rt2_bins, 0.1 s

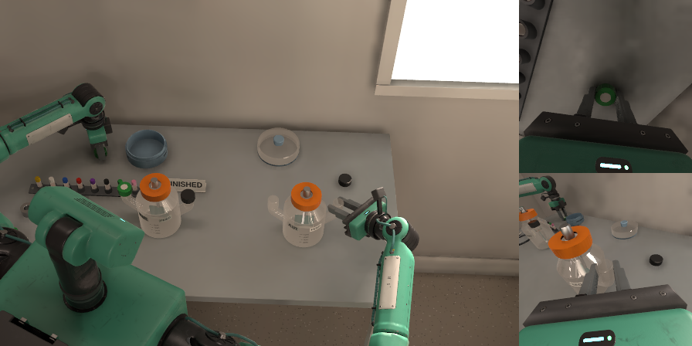R 693 -257 120, 31 88 -35, 94 -33 0, 27. L 625 454 16, 0 0 -100, 69 73 0, 35. Base. Camera -417 -600 1641, 56 29 -77, 47 -88 1

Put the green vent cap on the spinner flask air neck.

0 128 128 128 128 128 128 255 128 128 128 128 129 128 255 128 128 128
